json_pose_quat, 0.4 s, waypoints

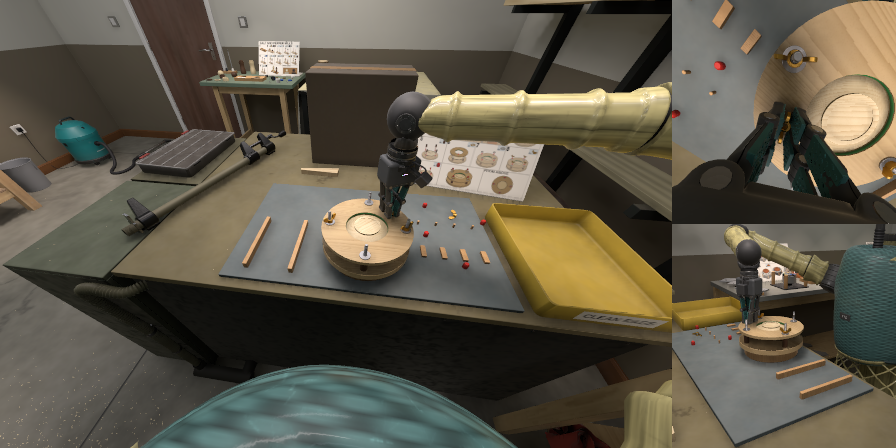R 614 -70 136, 1 0 -100, -45 89 0, 11. Camera 132 10 517, 72 10 -69, 13 -99 0
{"arm": {"position": [0.614, -0.070, 0.136], "rotation": [0.004, -0.231, 0.973, 0.001], "gripper": 0.011}}

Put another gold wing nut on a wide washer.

{"arm": {"position": [0.614, -0.067, 0.160], "rotation": [0.004, -0.357, 0.934, 0.002], "gripper": 0.006}}
